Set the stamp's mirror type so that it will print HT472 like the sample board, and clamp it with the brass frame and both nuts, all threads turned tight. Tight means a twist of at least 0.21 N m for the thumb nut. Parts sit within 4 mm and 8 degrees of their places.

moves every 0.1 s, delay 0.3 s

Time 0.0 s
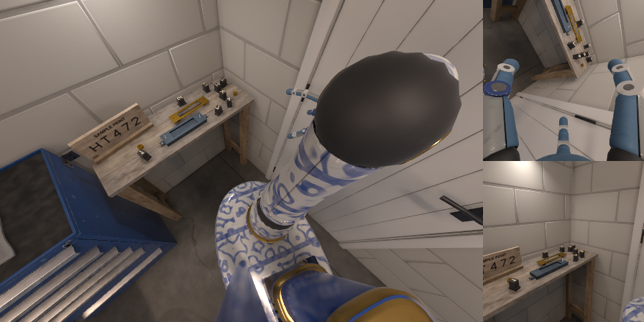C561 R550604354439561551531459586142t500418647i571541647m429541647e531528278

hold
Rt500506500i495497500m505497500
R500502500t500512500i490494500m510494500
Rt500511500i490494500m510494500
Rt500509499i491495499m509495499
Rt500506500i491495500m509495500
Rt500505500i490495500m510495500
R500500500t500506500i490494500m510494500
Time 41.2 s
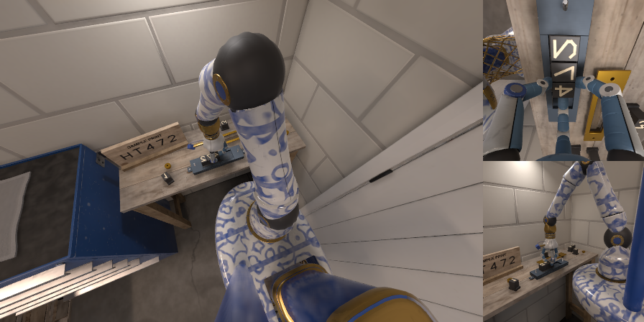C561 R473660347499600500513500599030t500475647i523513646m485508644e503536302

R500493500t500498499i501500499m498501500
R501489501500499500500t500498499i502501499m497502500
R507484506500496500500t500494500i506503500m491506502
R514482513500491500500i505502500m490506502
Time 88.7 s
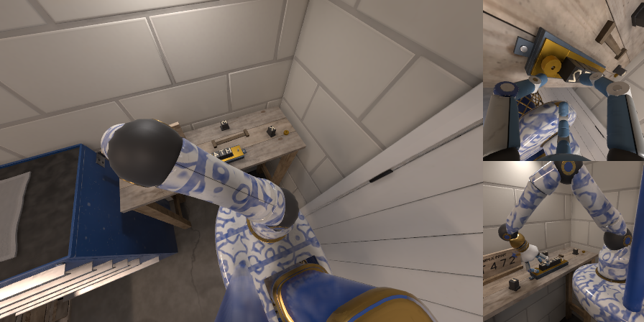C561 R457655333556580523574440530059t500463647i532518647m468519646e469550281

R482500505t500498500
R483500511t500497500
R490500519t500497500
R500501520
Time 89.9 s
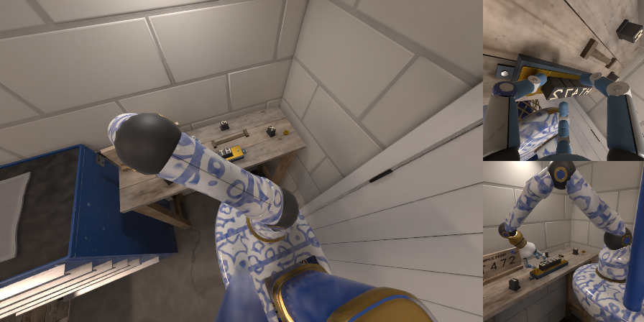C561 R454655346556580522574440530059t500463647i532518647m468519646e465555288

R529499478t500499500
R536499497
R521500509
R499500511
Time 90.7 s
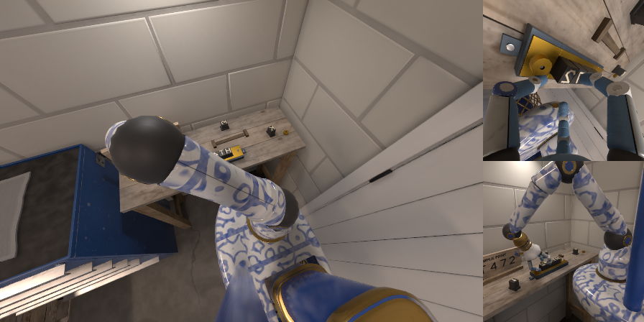C561 R457655336556580522574440530058t500463646i532518647m468519646e468551282

R489500519
R499501520t500499500
R509500515
R514500512t500504500
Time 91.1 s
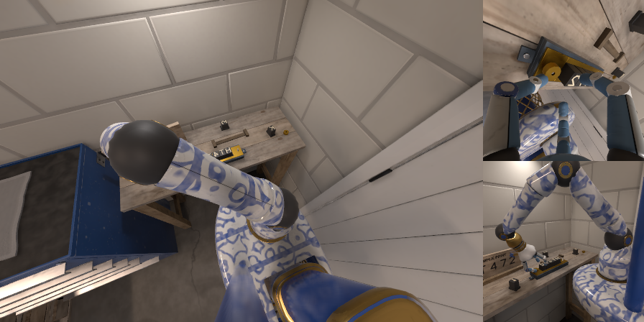C561 R451655337556580522574440531060t500462647i532518647m468519646e465554284

R513500514t500507500
R507501514t500509499
R488501500t500508499
R474500482t500502500
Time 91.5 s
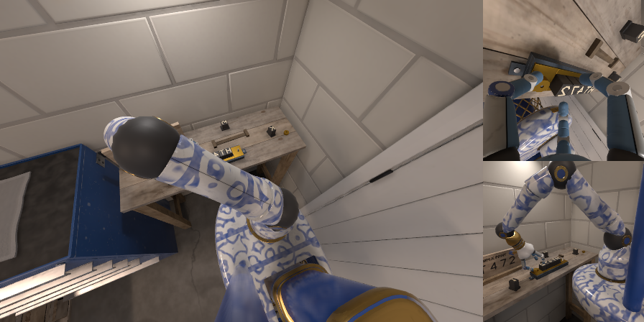C561 R452655343555581522575441530064t500455647i532518647m468519646e466554286

R485500467t500499500
R507500463
R528499478
R536499497
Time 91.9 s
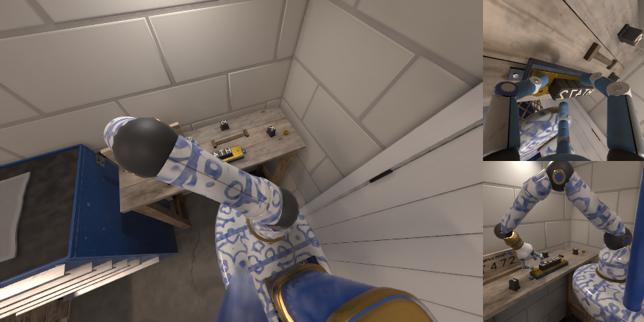C561 R449656342556580522574440530058t500465646i532518647m468519646e463557286

R521500509
R499500511
R486500506
R483500501
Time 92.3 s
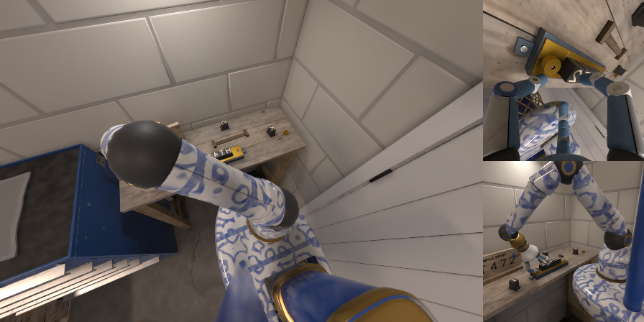C561 R455656333556580523574440530059t500463647i532518647m468519646e468551281

R482500505t500497501
R483500511t500495501
R489500519
R500500520
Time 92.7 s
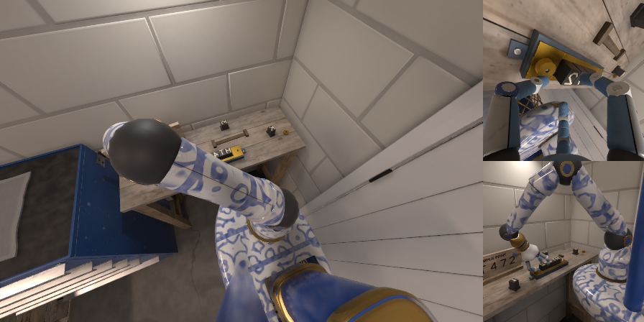C561 R454656335556580522574440530057t500466646i532518647m468519646e466552283

R509500515
R514500512t500505499
R513500514t500507499
R507501514t500509499
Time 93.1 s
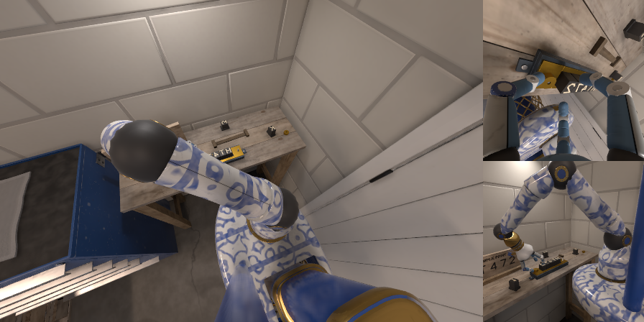C561 R450655340556580522574440530062t500457647i532518647m468519646e465555285

R487501500t500507499
R474500482t500501500
R485500467t500499500
R507500463
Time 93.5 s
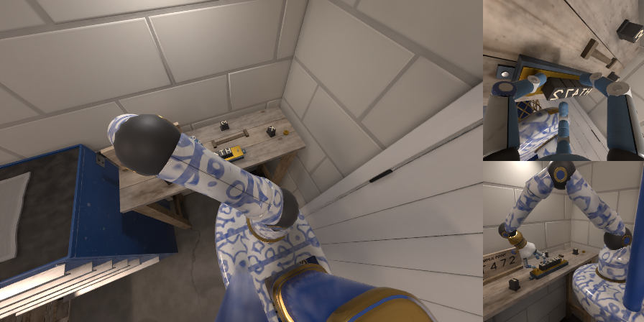C561 R454656346556580522575440529059t500462646i532518647m468519646e465555287

R529499478t500499500
R536499497
R521500509
R499500511
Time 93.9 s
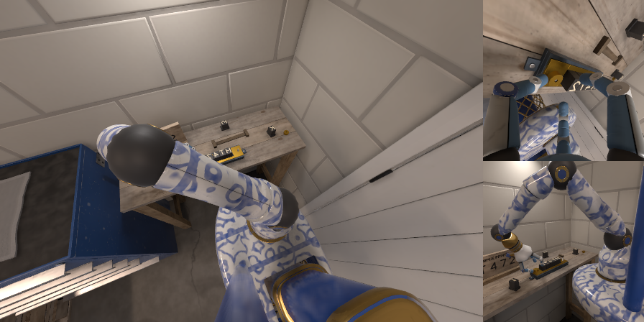C561 R449656335556580523574440530058t500463646i532518647m468519646e464555282

R486500505
R483500501
R482500505t500497501
R483500512t500495501
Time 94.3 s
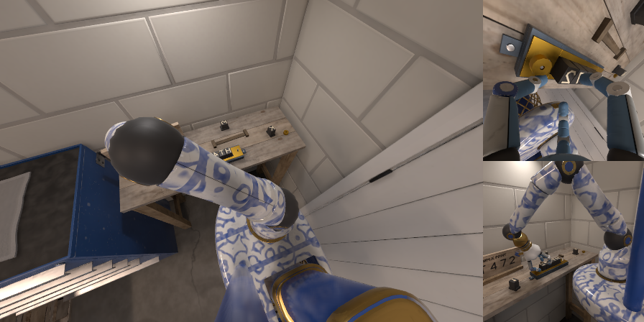C561 R457656336556580522574440530058t500464646i532518647m468519646e468551282

R489500520t500495501
R500502520t500497501
R509500515t500501500
R514500512t500503500
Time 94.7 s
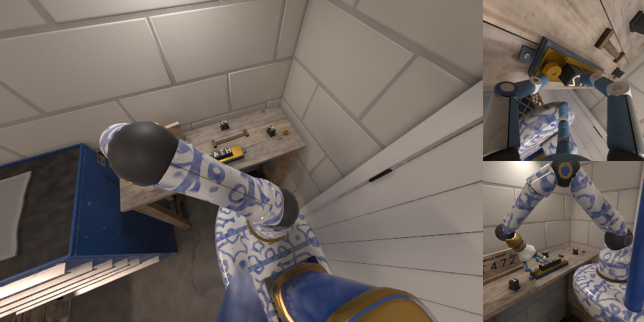C561 R451655337556580522574440531059t500463646i532518647m468519646e465554284

R513500514t500506500
R507501514t500508500
R488500500t500507499
R474500482t500502499
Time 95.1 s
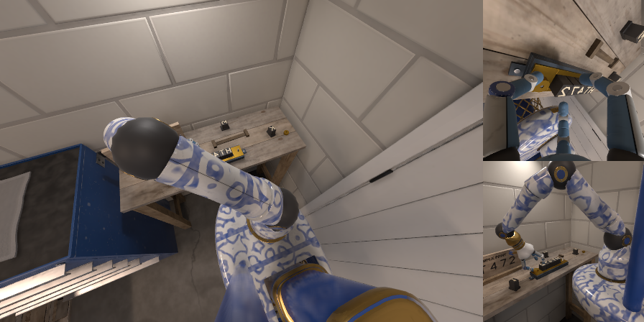C561 R452655343555580522575441530064t500456647i532518647m468519646e465554286

R485499467t500499500
R504499462
R510499474t500499500
hold
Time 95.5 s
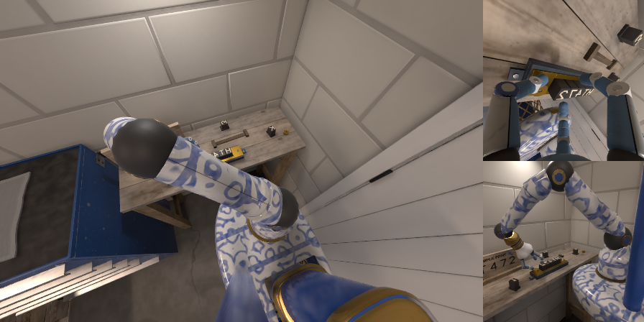C561 R448656342556580522574440530058t500464647i532518647m468519646e463557286

R501500499
hold
hold
hold
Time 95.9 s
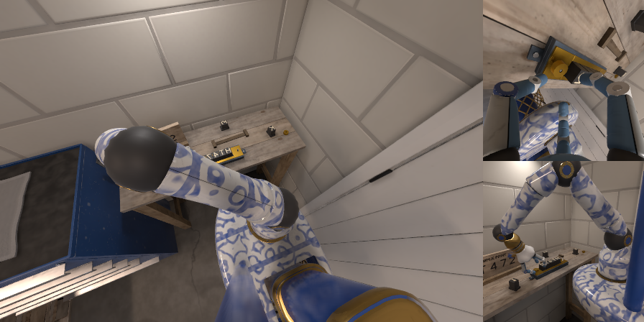C561 R450656332556580523574440530059t500463647i532518647m468519646e465554280

hold
hold
hold
hold
R515500501
